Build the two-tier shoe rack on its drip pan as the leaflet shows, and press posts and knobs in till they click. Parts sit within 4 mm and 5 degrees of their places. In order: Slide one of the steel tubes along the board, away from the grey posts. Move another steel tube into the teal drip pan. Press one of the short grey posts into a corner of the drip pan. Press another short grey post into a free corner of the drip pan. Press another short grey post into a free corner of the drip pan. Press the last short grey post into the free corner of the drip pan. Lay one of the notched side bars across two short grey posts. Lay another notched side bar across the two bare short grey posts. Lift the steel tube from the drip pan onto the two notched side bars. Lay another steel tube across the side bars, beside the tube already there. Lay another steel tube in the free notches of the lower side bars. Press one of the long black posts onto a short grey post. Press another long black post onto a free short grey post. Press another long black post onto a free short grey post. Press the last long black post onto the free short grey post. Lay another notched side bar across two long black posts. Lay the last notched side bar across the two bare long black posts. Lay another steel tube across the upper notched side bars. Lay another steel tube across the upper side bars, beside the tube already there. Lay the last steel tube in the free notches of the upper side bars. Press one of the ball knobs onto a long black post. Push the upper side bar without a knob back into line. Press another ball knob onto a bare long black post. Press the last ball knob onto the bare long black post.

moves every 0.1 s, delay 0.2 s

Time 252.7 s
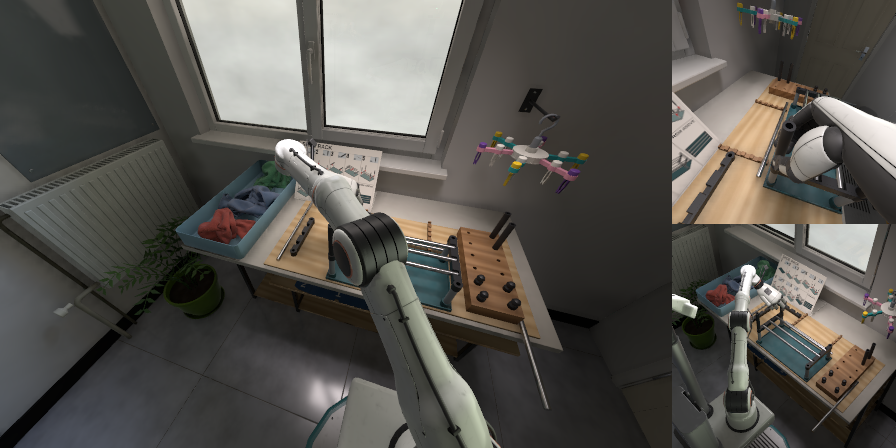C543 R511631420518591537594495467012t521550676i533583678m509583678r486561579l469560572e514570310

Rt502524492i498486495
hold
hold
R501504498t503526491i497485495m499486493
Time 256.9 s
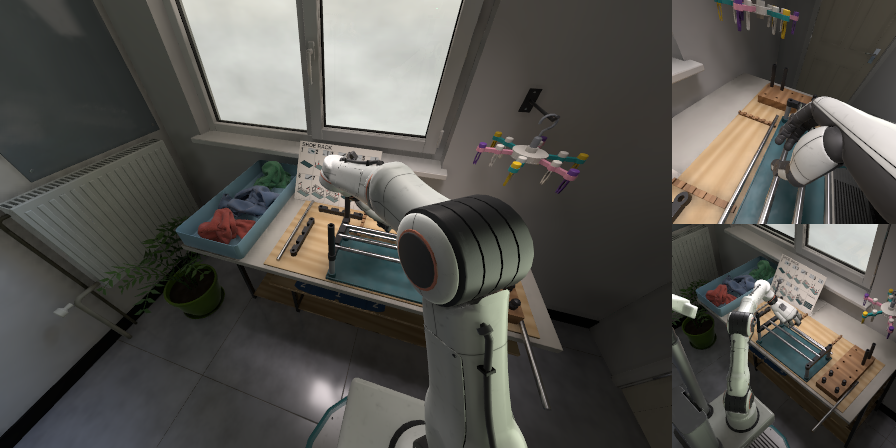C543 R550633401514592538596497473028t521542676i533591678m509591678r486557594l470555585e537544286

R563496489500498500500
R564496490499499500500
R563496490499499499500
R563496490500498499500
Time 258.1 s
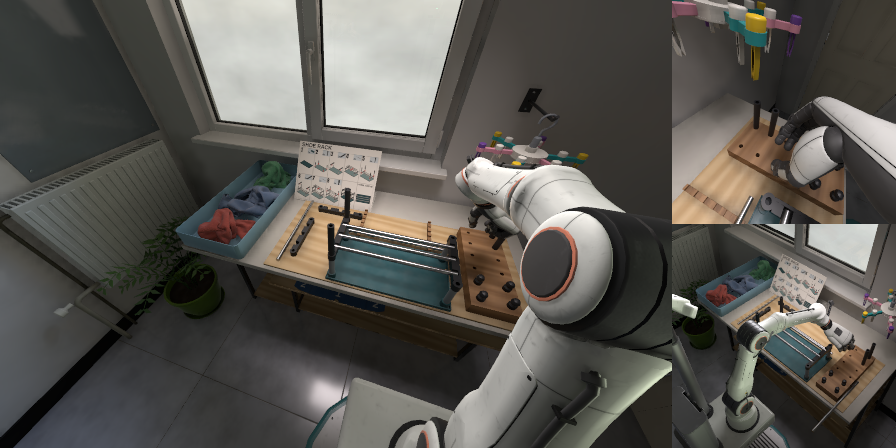C543 R631630389506593536599500483028t521542676i533591678m509591678r486557594l470555585e559540276

R547498515
R535499520
R521504517
R510510510
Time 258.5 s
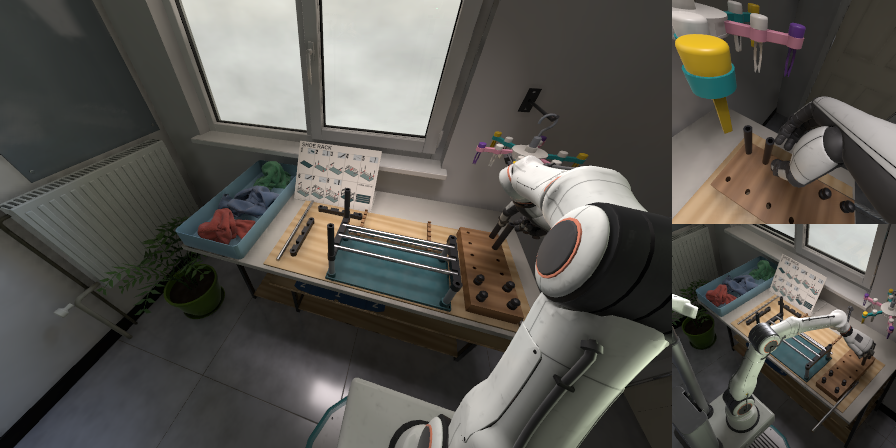C543 R653630393505593536599501485028t521542676i533591678m509591678r486557594l470555585e569545285

R503520504
R501528501
R499528499
R500519499
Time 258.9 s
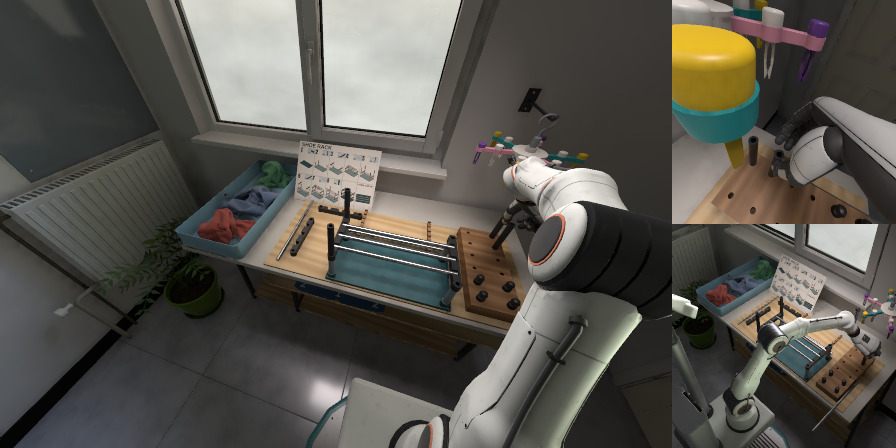C543 R657637397506593536599500484028t521542676i533591678m509591678r486557594l470555585e571549289

R499510499
hold
hold
hold
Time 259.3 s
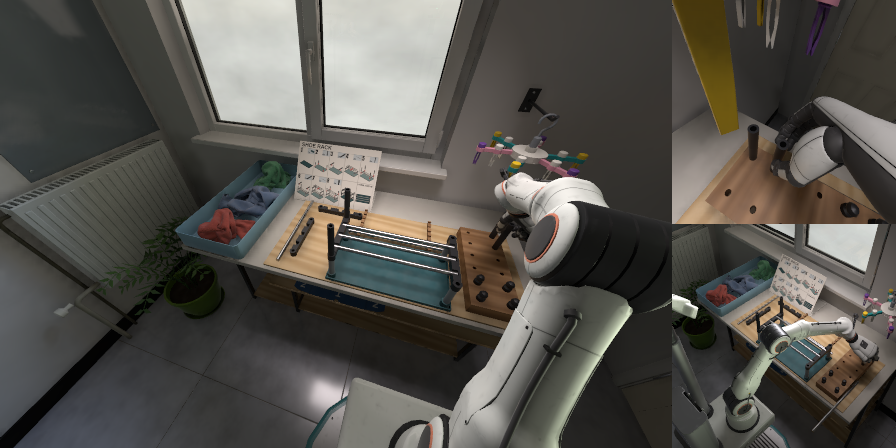C543 R657644397506593537599499485028t521542676i533591678m509591678r486557594l470555585e572549290

hold
hold
hold
R499499500
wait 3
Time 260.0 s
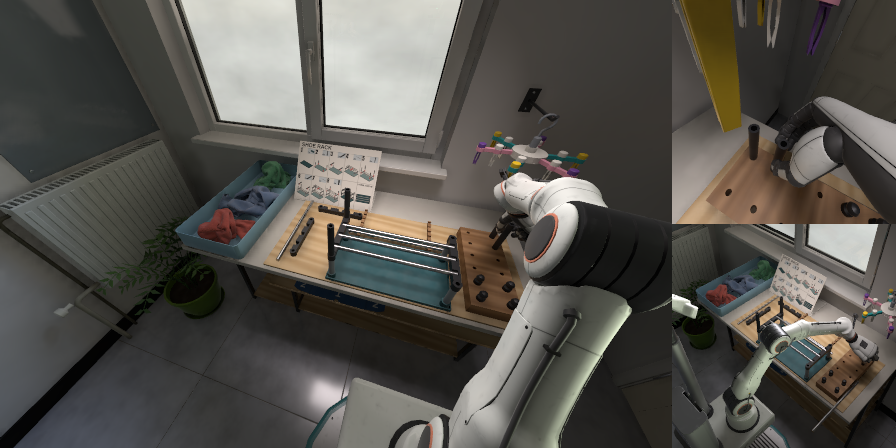C543 R657644397506593537599499484028t521542676i533591678m509591678r486557594l470555585e572549290

Rt500505500i500494500m500494500
R500498500
Ri500494499m500494499
Rt500504500i500494499m500494499
Ri500495500
Rt500499500i500496500m500501500
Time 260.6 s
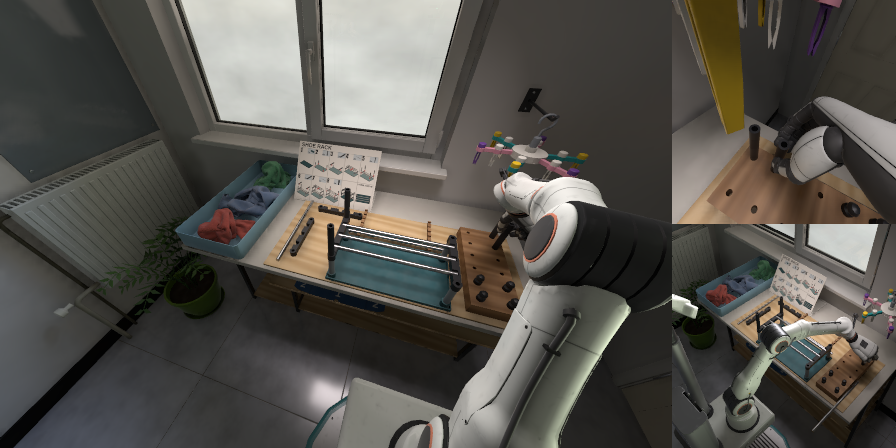C543 R657644398506593537599499484017t521546676i533584678m509585678r486557594l470555585e572550291

Rt501505498i500500499m500499499r500500499l500500499
R500498499t501512497i499498499m500496498r500500496l500500496
R500491499i499498499m500495498l501501496
R500483499t501509498i499496499r500500496l501501496
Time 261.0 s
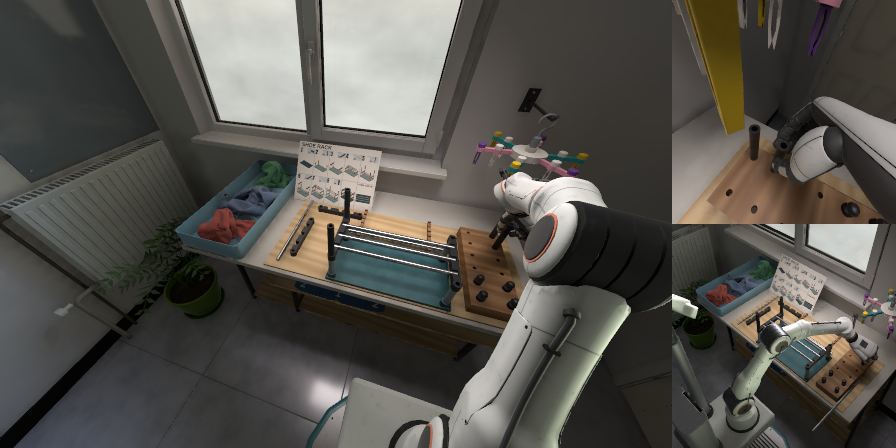C543 R657644398506593537599499484015t521547676i534583678m509584678r486557594l470555584e572550291

R499478499t501510497i499494498m500494498r500500496l501501496
R499478499r500500496
R500480499t501512497i499493498m500493498r500501496l500501497
R500484500r500501496l500501497
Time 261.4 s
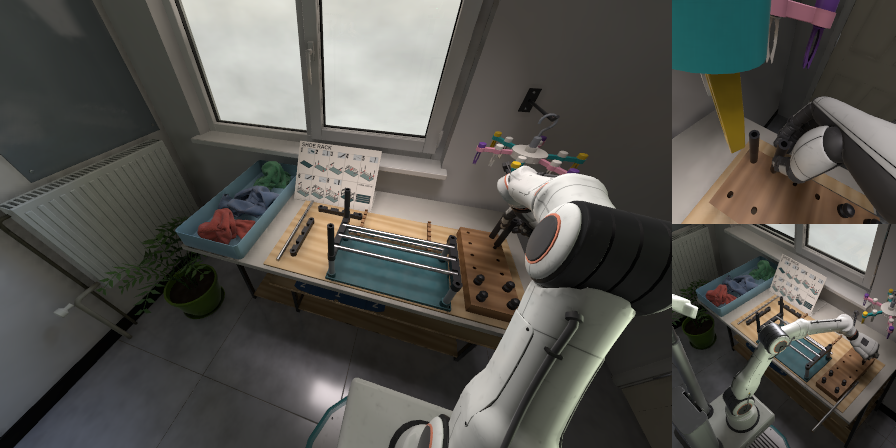C543 R657637398506593537599499484013t521549676i534583678m509583678r486557588l470557578e571548289

R500491499m499493497r500501496l500501497
R499497499t501513496r499501496l500501497
Rt501514496
Rm500493497r499502498l500501498
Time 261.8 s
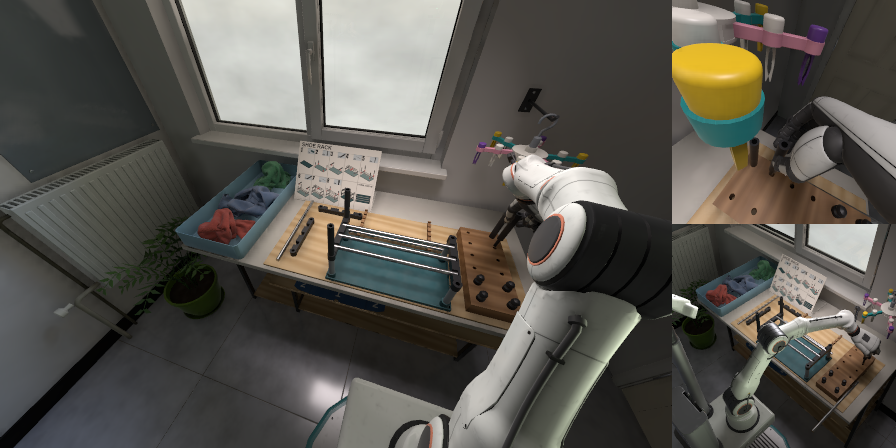C543 R658632398506593537599499484013t521548677i534582678m509583678r486558583l470558574e570547288

hold
Rr500502499
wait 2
R495492495t502521493i498490496m499489495l500500501
R489484489t502525491i497487495m499487494
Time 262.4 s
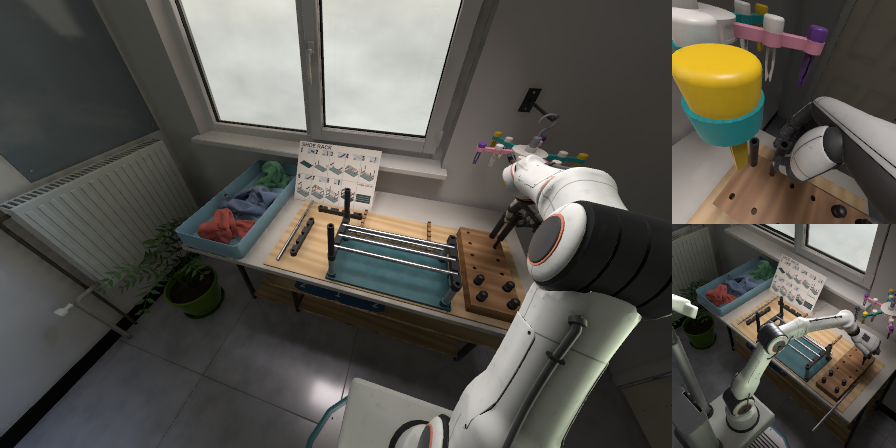C543 R657632398506593537599499484013t521549676i534582678m509583678r486560580l469559572e570547288

R478475479t502526491i497486495m499486494
R468473471m500486494l501500500
R459474465t503526491r500501499
R454479461
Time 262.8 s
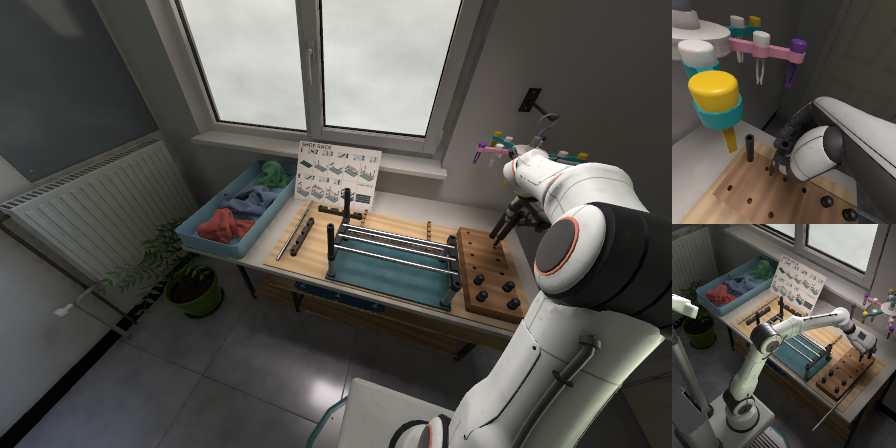C543 R649623390507593537599499484011t521549676i533582678m508582678r486560580l468559573e563541278

R451483459
R450485459498500501500
R450486459
R450486459498500501500
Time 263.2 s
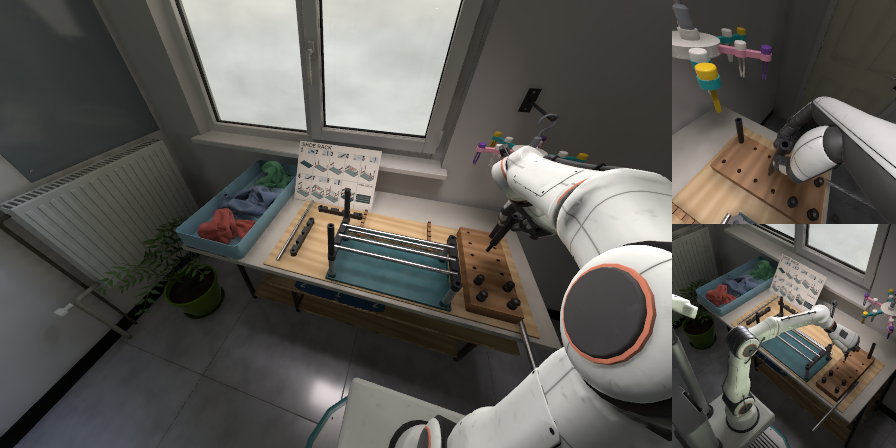C543 R628615373508592537599498484012t521549676i533582678m509583678r486561580l469559572e551534257

R449486459
R449486460498499501500
R454487463
R459489467
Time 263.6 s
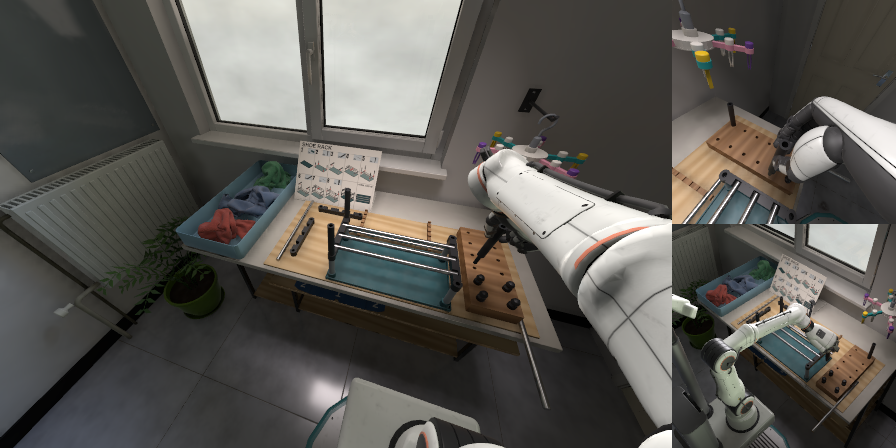C543 R607609355509592537599497484012t521549676i533582678m509583678r486561580l469559572e544535233

R470495476
R481502485
R492509493498500501500
R497512498498500501500
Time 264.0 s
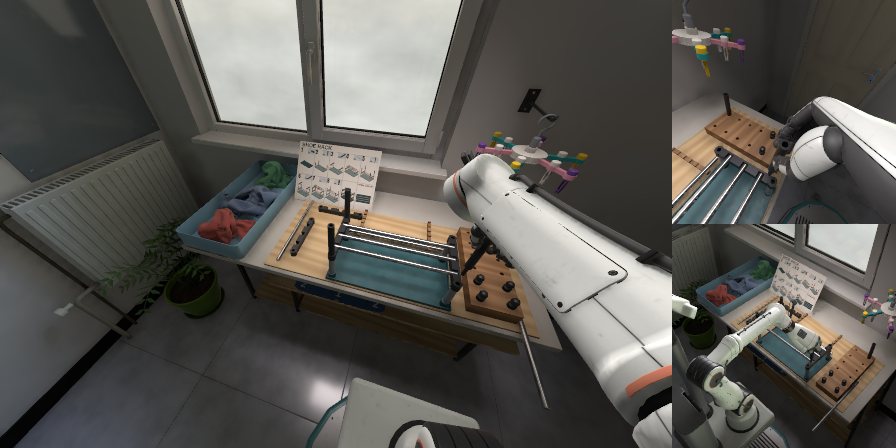C543 R593606344509593537599497484011t521549676i533582678m509583678r486561580l469559572e544538219

R500509500
hold
hold
hold
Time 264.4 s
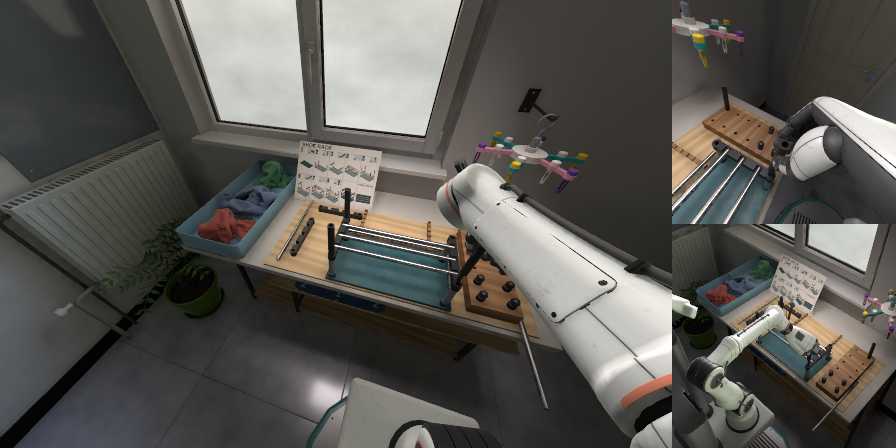C543 R592610343508593535599498484011t521549676i533582678m509583678r486561580l469559572e545538220

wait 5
R501500500
hold
hold
hold
R500500500499500500500
R499501501498500500500
R499503501497500500500
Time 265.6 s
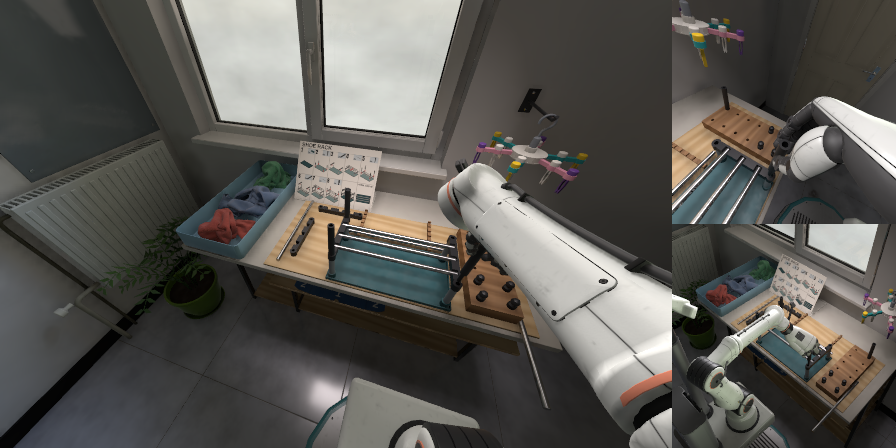C543 R593610343508593535599498484011t521549676i533582678m509583678r486561580l469559572e544538220

R500504501
R500505500
R500505499
hold
